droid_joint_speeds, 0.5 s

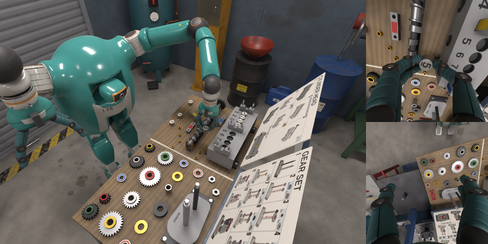R joints 125 85 -84 96 -62 107 131, 418 -319 1205, 0 0 -100, 0 100 0, 126, tips 0 -75 146, 12 74 147, -12 74 147. L joints 113 60 -111 90 -68 66 64, 520 231 938, -1 0 -100, 94 35 -1, 20, tips 0 19 145, 12 -17 146, -12 -19 147. Torso joints 471. Base. Camera 901 -342 1629, -49 53 -70, 73 69 1

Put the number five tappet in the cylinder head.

[0.00, 0.00, 0.00, 0.00, 0.00, 0.00, 0.00, 0.00, 0.000, 0.000, 0.000, 0.000, 0.000, 0.000, 0.000, 0.000, 0.000, -0.20, -0.26, 0.13, -1.20, 0.24, 0.37, -0.87, 0.96, 0.000, -0.008, -0.003, 0.000, 0.004, -0.001, 0.000, 0.004, -0.002, -0.001, 0.000, 0.000, 0.000]
